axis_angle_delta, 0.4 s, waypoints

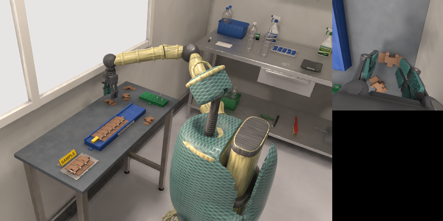R 809 -251 74, -1 1 -100, 98 -20 -1, 56. Base. Camera -268 1087 1100, 38 -75 -55, -86 -50 9

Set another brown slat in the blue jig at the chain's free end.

position: 1.6 -0.9 -1.6; rotation: 0.02 -0.14 0.99 5.2
base: 0.0 0.0 0.0
